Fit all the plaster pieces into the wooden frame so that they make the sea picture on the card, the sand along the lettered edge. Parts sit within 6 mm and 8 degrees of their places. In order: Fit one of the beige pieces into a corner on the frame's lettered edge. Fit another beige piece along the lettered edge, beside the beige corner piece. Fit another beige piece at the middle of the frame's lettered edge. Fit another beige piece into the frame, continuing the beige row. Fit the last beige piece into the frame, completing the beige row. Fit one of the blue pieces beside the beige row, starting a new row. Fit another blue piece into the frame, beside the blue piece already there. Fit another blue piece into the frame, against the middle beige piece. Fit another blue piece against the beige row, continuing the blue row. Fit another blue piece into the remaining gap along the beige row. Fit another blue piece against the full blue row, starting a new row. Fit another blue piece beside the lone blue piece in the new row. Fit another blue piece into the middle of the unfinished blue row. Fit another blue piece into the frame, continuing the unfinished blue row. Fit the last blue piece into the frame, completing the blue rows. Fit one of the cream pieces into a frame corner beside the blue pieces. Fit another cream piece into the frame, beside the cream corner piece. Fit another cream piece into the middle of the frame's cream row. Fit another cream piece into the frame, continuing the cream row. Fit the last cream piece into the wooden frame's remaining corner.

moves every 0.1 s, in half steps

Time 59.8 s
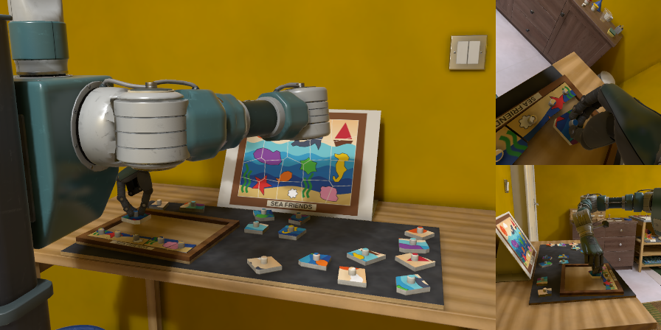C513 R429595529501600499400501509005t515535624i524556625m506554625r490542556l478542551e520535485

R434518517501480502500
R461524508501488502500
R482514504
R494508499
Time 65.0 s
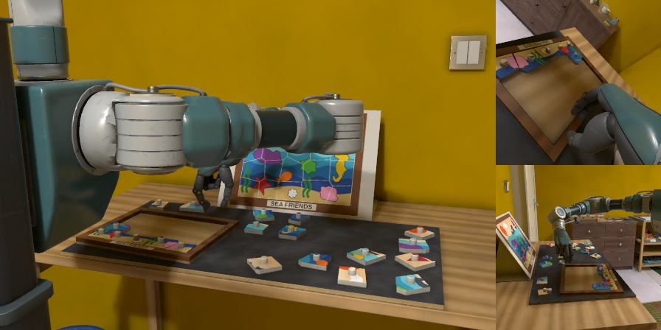C513 R480595541500600500401500512026t514526624i524567626m506567625r490540566l479539560e535539468

R627500519502506499500e515500478
R626500520502506499500e508498488
R627498522499506498500
R624500521499504498500
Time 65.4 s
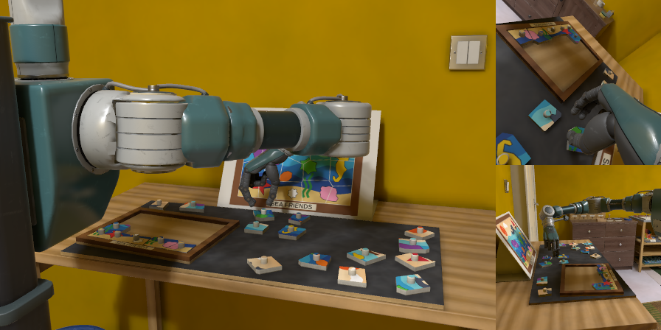C513 R508595545499600500401500516026t514526624i524567626m506567625r490540566l479539560e537539465

R615504519499504498500
R598506514500504497500
R569514509e482502529
R542520505500502497500
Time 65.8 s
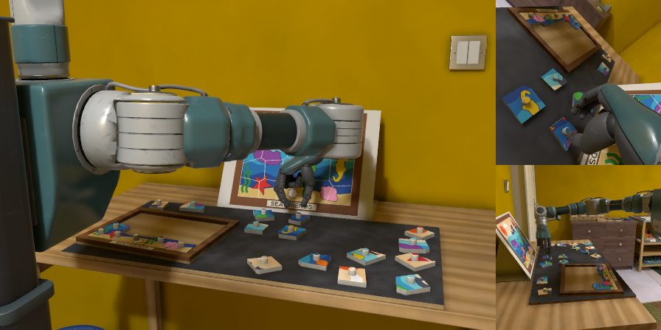C513 R527597548500600500402500518026t514526624i524567626m506567625r490540566l479539560e534540469

R518514503
hold
hold
hold
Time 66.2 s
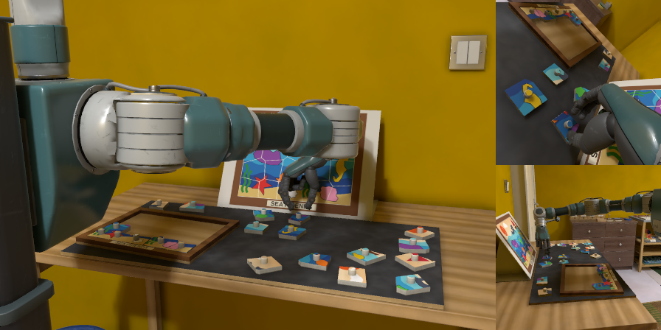C513 R528599549500600500402500519026t514526624i524567626m506567625r490540566l479539560e533541470

hold
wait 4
R495510497t501505500i499493499m500496500
R495520497
R496522495t500505500i500494500m500496500
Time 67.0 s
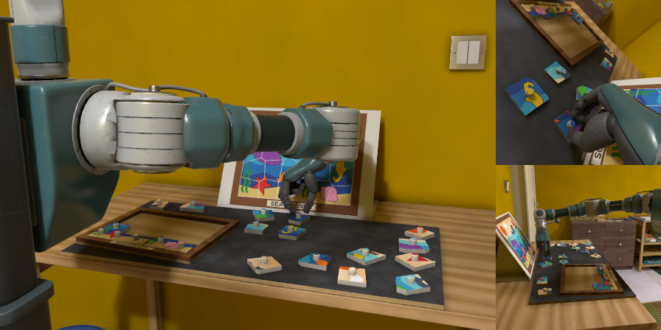C513 R528601548501600500402501519019t515530624i523562625m506564625r490540566l479539560e533542470

R496516498t500504500i500496500m500496500
Rt500504500i500496500m500496500
Rt500504500i500495500m500496500
Rt500504500i500495500m500495500
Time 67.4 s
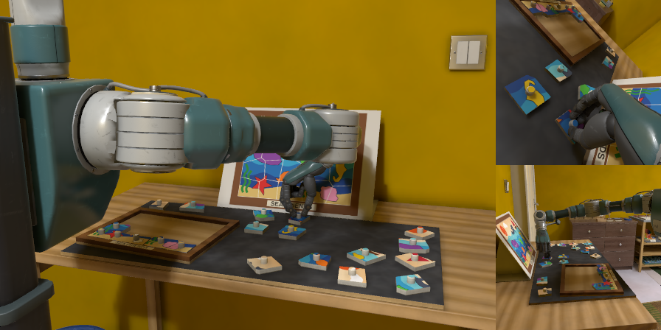C513 R528603548501600500402501519009t515534625i524557626m506559625r490540566l479539560e533543470

Rt500499500i500500499m500496500
Ri500501499m500495500
Rt500504499i499497499m500500499
Rt501510498i499495500m500499499r500500499l500500499
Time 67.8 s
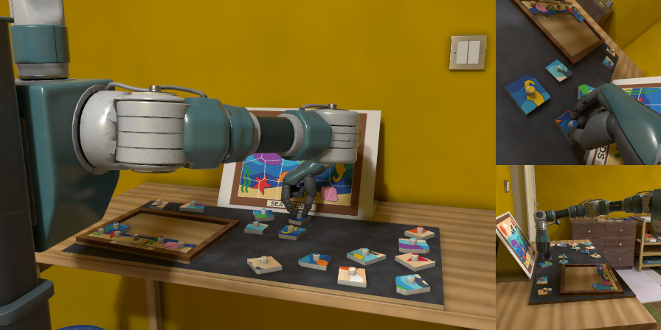C513 R528603548501600500402501519009t515533625i524557625m506556625r490540566l479539560e533543470

Rr500500497l501500497
R498496497t501510498i499495499m500497499
R496490498t501509497i499494497r500500497
R486472496r500500497l501500498
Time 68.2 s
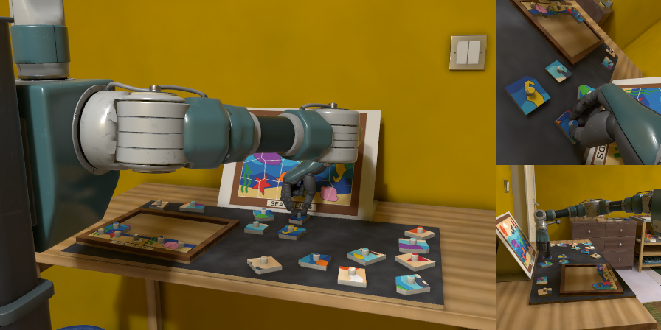C513 R528602548501600500402501519006t515536625i524556626m506556625r490540563l479539557e533543470

R471456492i499494498l500500498
R436454484500498500500t502509497r500500497l500500498
R401464479500496500500m500496498r500500497l500500498e518480475
R378480472500496500500i498494498l500501498e515486478
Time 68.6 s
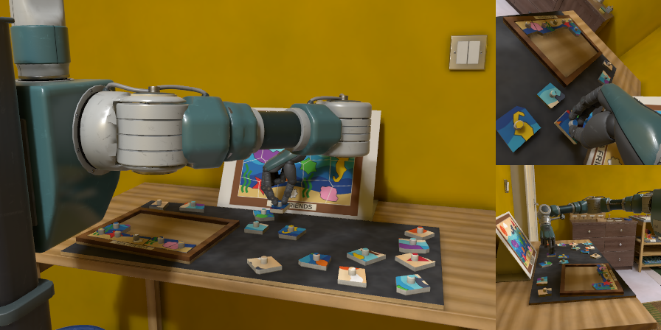C513 R513594545501600500401501517006t515536624i524556626m506556625r490540559l479539554e537539465

R370492471500496503500t502510497i498493497r500501498l500501498e509496483
R368498469500496503500t502511496i498492497r500501498l500501498e502502496
R368500469500496500500e497500505
R367498471501496502500r500501499l500501499e491500515
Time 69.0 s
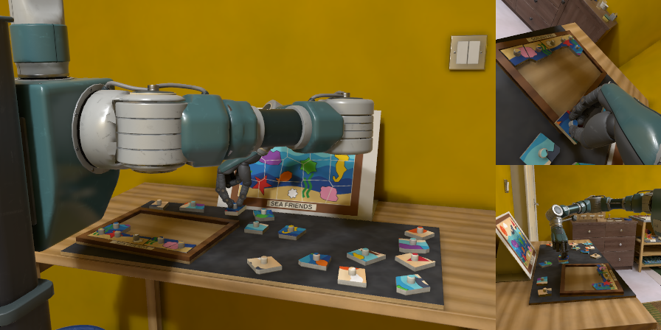C513 R485594539501600500401501514005t515536624i524556626m506556625r490541557l478541552e538538464

R367498471501496502500e486496524
R370498471500496500500
R370498471498494501500t503511497r499501499l500501499
R368500469500494503500
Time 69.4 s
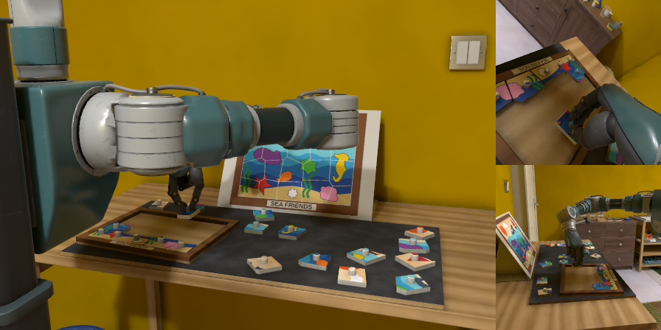C513 R457594533501600499401501510005t515536624i524556626m506556625r490542556l478542551e533537471

R371502470501496502500e460494550
R382504471e457490549
R397508477501496502500e456498545
R427518482e466508535
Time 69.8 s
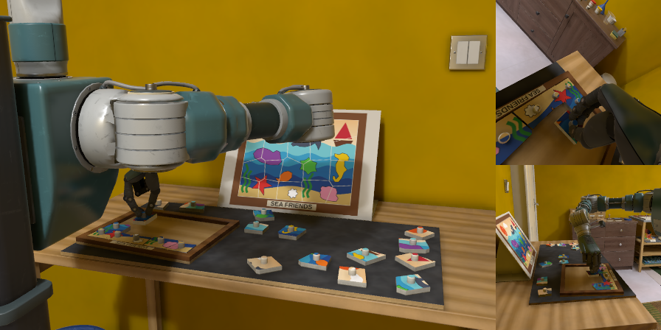C513 R434595528500600500400500507005t515536624i524556626m506556625r490542556l478542551e524536481

R456524489
R479518493
hold
hold
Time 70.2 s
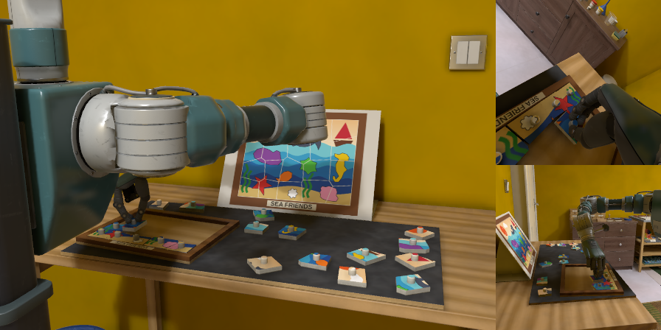C513 R430598527500600500400500507005t515536624i524556626m506556625r490542556l478542551e521537484

R499500498
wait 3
R499500498
hold
hold
R497500500
Ri498491497r500501500
R497500500500510500500
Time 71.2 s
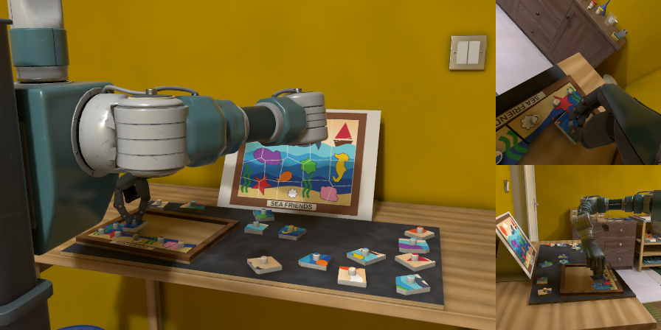C513 R430599527500600500400500508005t515536624i524555626m506556625r490542556l478542551e521537484

R496502501500526500500
R497504500499528498500
R497506500500516497500
R497508500
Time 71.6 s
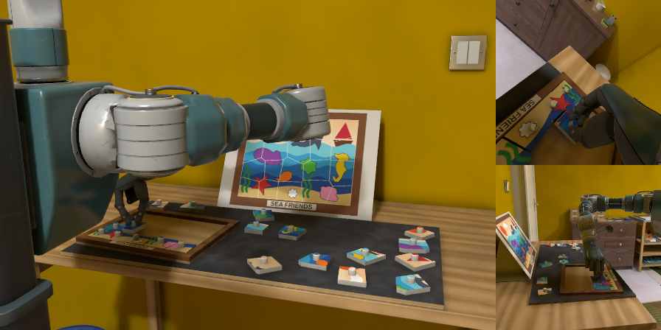C513 R430600527501600500403501523005t515536624i524555626m506556625r490543556l478542551e522535483

R497512500
R496514498
R495512497
R495508497
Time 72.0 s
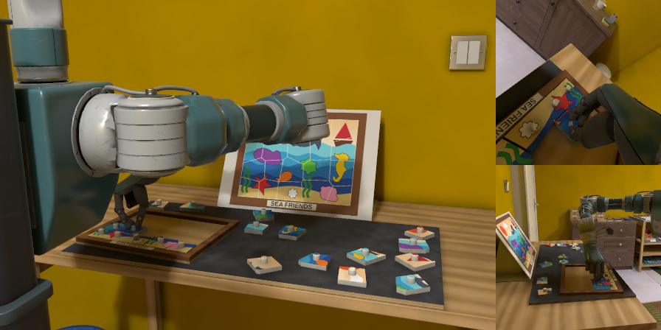C513 R430602527501600500403501523005t515535624i524555626m506556624r490543556l478542551e522537484

hold
Rt504511497m500498500
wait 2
R496502498t502506498i499496498m500499499
R498500497t500501500i500501500m500500499
Rt500499500m500501500
Rt500499500i500502500m500502500
Rt500498500i500502500m500503500
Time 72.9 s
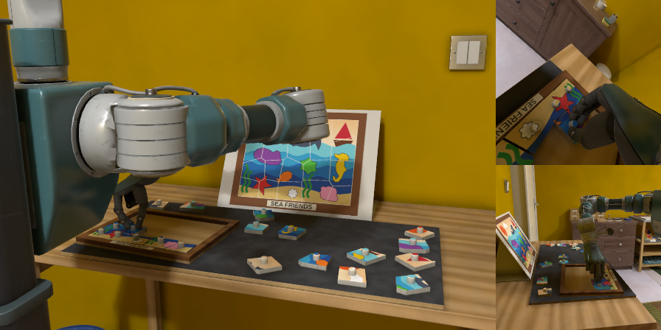C513 R430602527501600500403501523009t514533625i524556626m506557624r490543556l478542551e521537484

R499496498t500497500i500503500m500504500
R500482497t500492500i500511500m500510501r500500503l500498503
R511468494t501494500i500509500r500499504l500499503
R543466481500496500500t501497500r500497505l501498506
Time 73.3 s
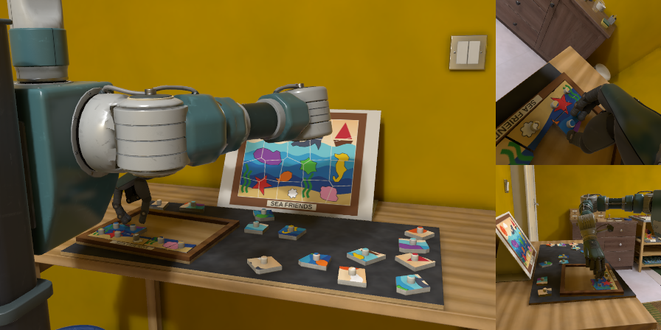C513 R432598526501600500403501523025t515526625i524566626m506566625r490542559l478541553e523535483

R578474466500492500500r500498505l501499503e560488437
R603486456500492500500r500500504e571494416
R615494452500490500500r500501503l500500502e569502404
R618500449498490501500r500500502e561510397
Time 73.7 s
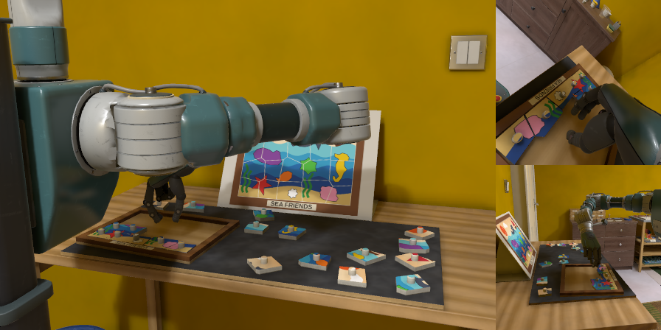C513 R454595517500600501401500516025t515527625i524567626m506567625r490541564l478540557e537534466

R617498451497490500500r500500502
R617500451499488498500l500500502
R618500449499488498500r500499501
R619500451499490498500r500499501l501500501
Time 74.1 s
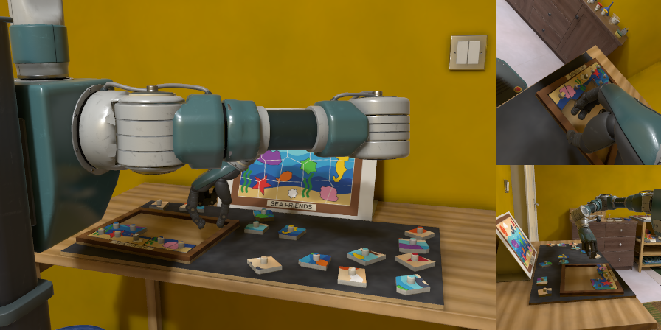C513 R480595506500600500400500508025t515527625i524567626m506567625r490540566l478540559e547536443

R619500451499490498500l501499501e519494408
R619500451499488498500
R619498451499488498500
R621498450497490500500
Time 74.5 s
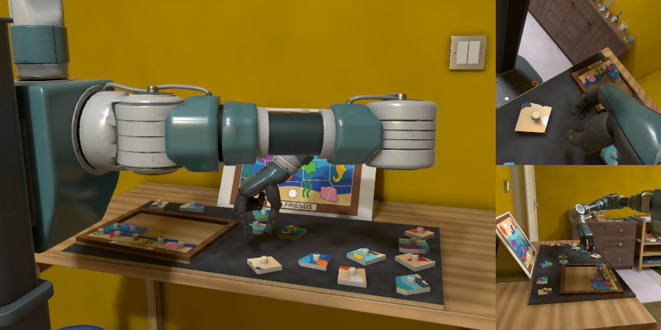C513 R505595496500600501400500500025t515527625i524567626m506567625r490540566l479539560e550535424

R618500449497490500500
R608504455499490498500
R593510462499490498500
R567518472
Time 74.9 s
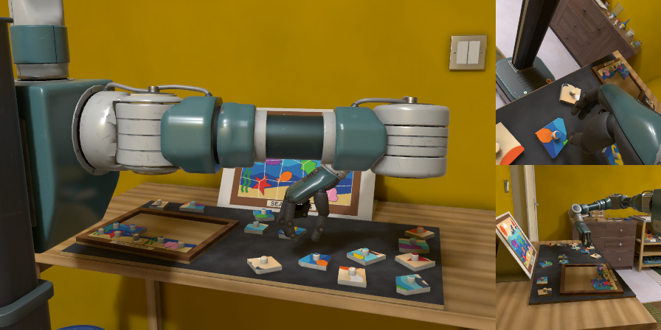C513 R527596487499600500400499494025t515527625i524567626m506567625r490540566l479539560e549535413

R542522482499496498500
R519516492
hold
hold
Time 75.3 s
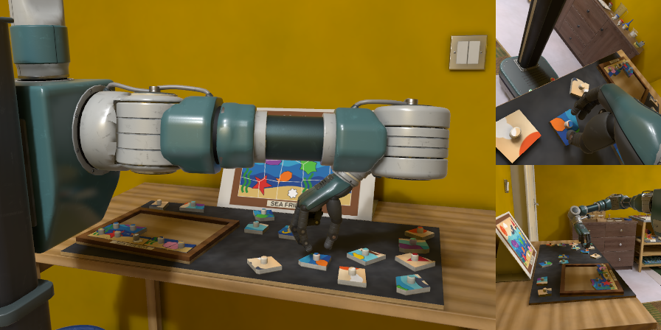C513 R531599485500600500400500492025t515527625i524567626m506567625r490540566l479539560e549536413

hold
hold
R496510498t500504500i500496500m500497500
R495522497t500506500i500494500m500495500
R495524497t500506500i500494500m500495500
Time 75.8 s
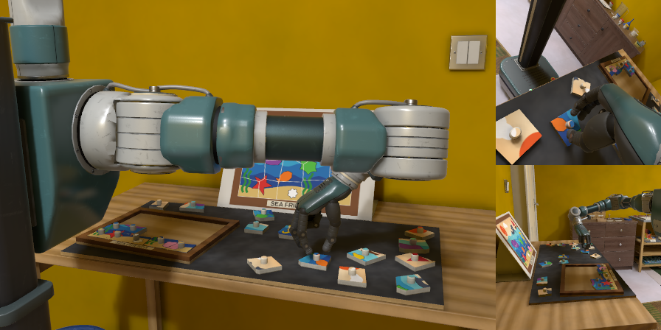C513 R531601485500600500400500492019t515530625i524564626m506565625r490540566l479539560e549536413

R496516498t500506500i499494500m500495500
R499508498t500505500i499494500m500495500
Rt500501500i500494500m500495500
Ri500498500m500495500
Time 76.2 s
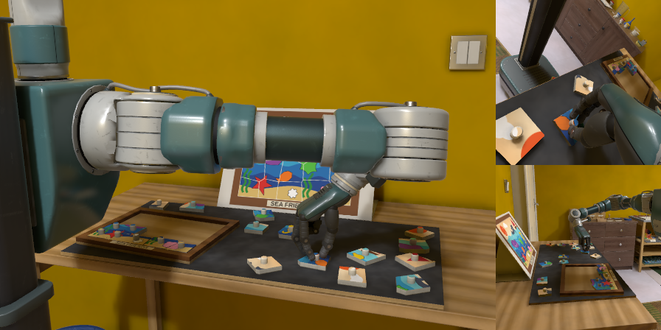C513 R531604485500600500400500492009t515535625i524558626m506559626r490540566l479539560e549536413

Ri500499499m500497500
Rt500508498i499496499m500499499r500500499l500500499
Rt501513496i499494498m500498498r500500497l500500498
Rt501512497l501500497
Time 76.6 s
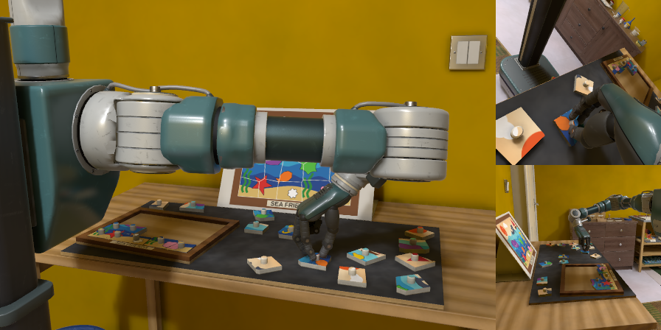C513 R531604485500600500400500493006t515536624i524556626m506558625r490540565l479539558e549536413

R497498500t501510497m500496498r500500497
R497496500r500500497l501501497
R496488501r500500497
R488472502499504498500r500500497l500500498
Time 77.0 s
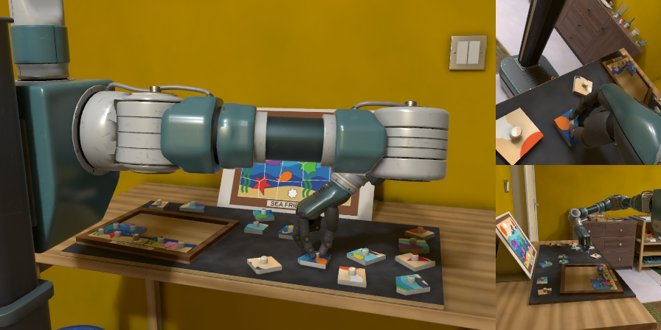C513 R531602485500600500400500493006t515536624i524556626m507558625r490540561l479540555e549536413

R475458507499512498500r500500497l500500498
R447456520502526499500e501488492
R420464531502538499500e501488492
R400480538500548500500t502509497i498494498r500501498l500501498e500494497
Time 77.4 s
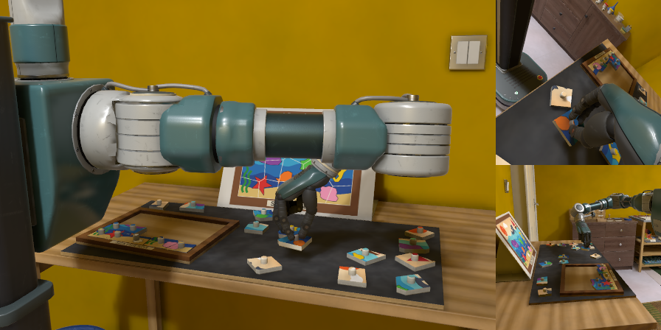C513 R521595489501600500400501510006t515536624i524556626m507558625r490540559l479540553e549534411

R393494542501552502500t502511497i498493498m499495498e501500507
R391500543501554502500t502512496
R392500540502554499500i499492497m499495498r500501499l500501499
R392500540502554499500
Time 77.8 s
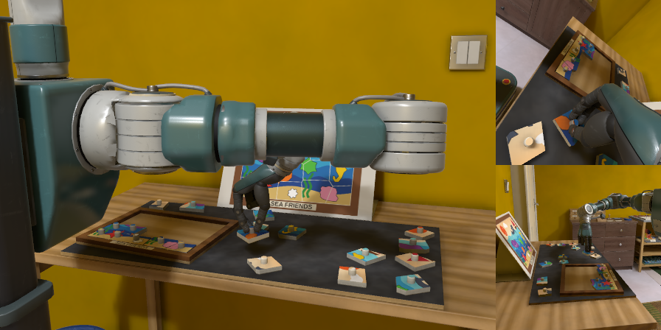C513 R499594498501600499412502547005t515537624i524556626m506557625r490541557l478541552e549534416

R393500539503552500500r499501499l500501499
R397500538501550502500r499502499e499496570
R400500538501548502500e494500582
R399498540503548500500e486520598
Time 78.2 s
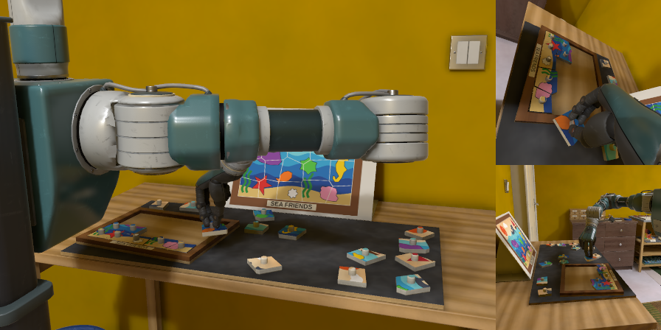C513 R475594508501600498438502578005t515537624i525556626m506557625r490543556l478542551e549534431

R393500539503550500500
R390500542502554499500
R388498543502554499500
R397500541503552500500
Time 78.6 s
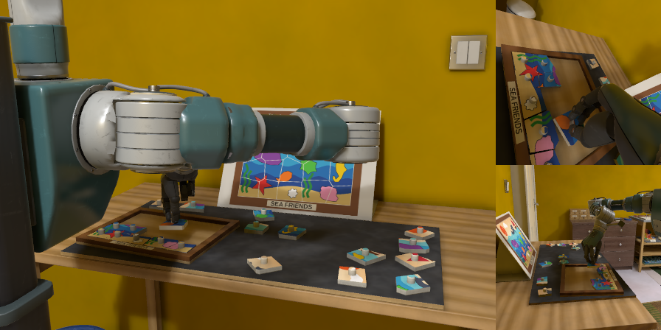C513 R453594517500600499471501596005t515537624i525556626m506557625r490543556l478542551e540541460

R408508535503546500500
R429516526502536499500e424526591
R453524515502522499500e447520555
R477520506502512499500
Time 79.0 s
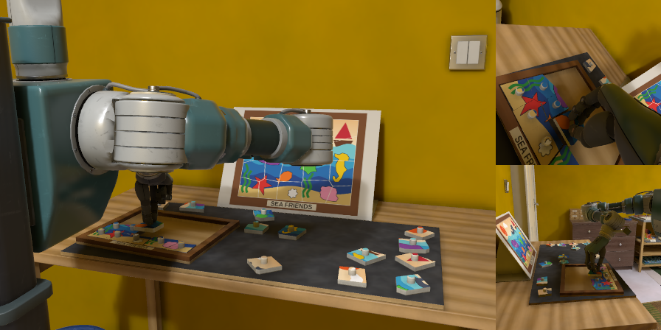C513 R440598522500600500493500600005t515537624i525556626m506557625r490543556l478542551e524547480

R490510500t501508498i498494498m501496498
hold
hold
R497500500500498500500
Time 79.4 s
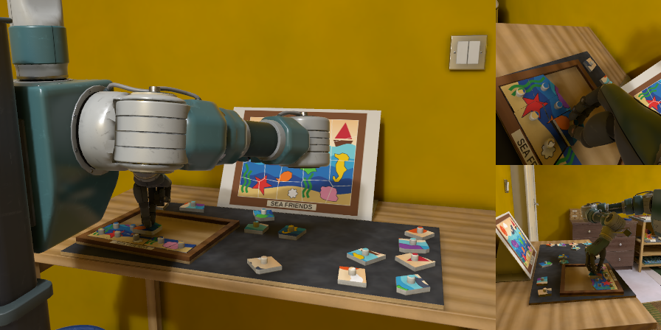C513 R440599522501600500494500600006t515536625i525555626m507557625r490543556l478542551e522548481

R498500501500492500500
R501502502500486500500
R500504500
R499506498
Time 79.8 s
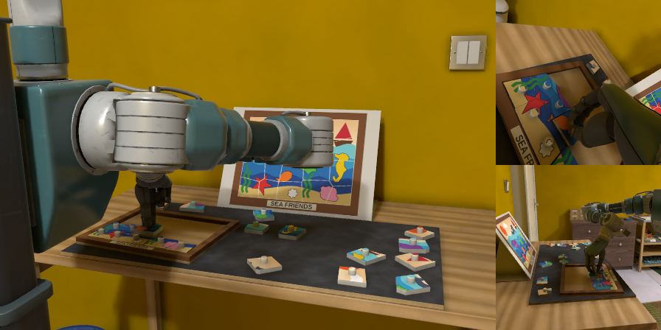C513 R440600522500600500488500599006t515536625i525555626m507557625r490543556l478542551e524548480

R496510498
R496514498
R496514495
R496510495
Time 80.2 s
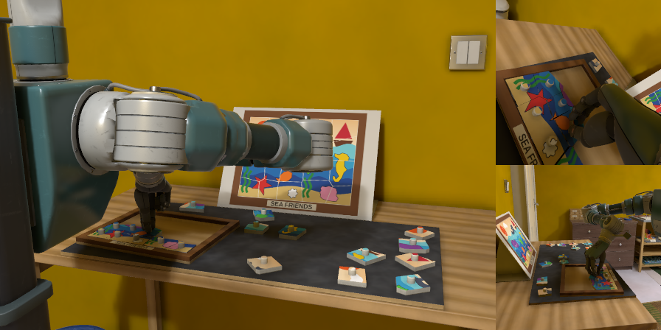C513 R440603522500600500488500599006t515536625i525555626m507557625r490543556l478542551e524550479

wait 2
Rt501507498i499496499m499497499
Rt500502500i499499500m500499500
Rt500499500i500501500m500501500
Rt500499500i500501500m501501500
Rt500498500i500502500m500502500
Rt500497500i500502500m500503500
Rt500494500i500508500m500506500r500499501l500499501
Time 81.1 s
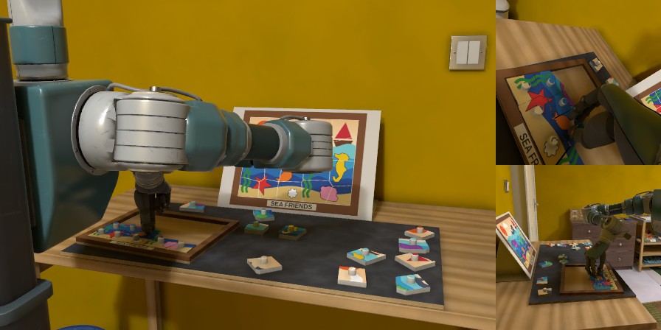C513 R440603522500600500488500599011t515533625i524558626m507560625r490543556l478542551e524550479

Rt500493500i500512500m500510500r500497503
Ri499509499m500506500r500498506l501498505
Ri499504499r500499504l501499504
Ri499500500m500499500r500500503l501499506
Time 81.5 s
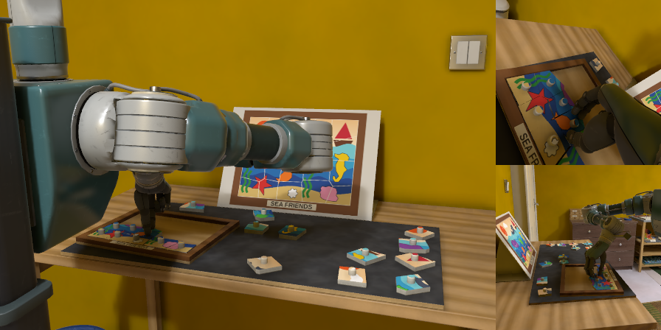C513 R440603522500600500488500599026t515527625i524568625m507568625r490540561l478540555e524550479

Ri500499500r500500502
Rl500499504
Rr500500502l500500502
Rr500500502
Rr500500502
R497496500r500500502
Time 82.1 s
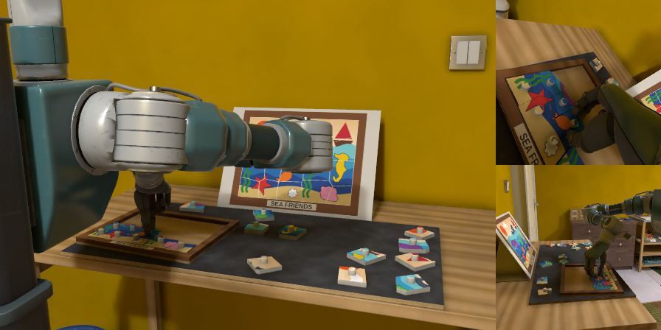C513 R440603522500600500488500599025t515527625i524567625m507567625r490540564l478539559e524550479

R500482500500498500500
R505470503500494500500
R530466515500480500500
R555470530500466500500
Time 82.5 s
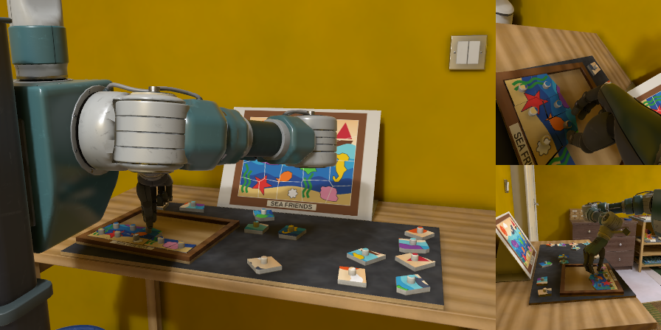C513 R442598523500600500481500598025t515527625i524567625m507567625r490540566l478539560e527546477

R579480542498454501500
R589492547498448501500e554460429
R589498547500448500500e539462443
R584500548500448500500e524470463
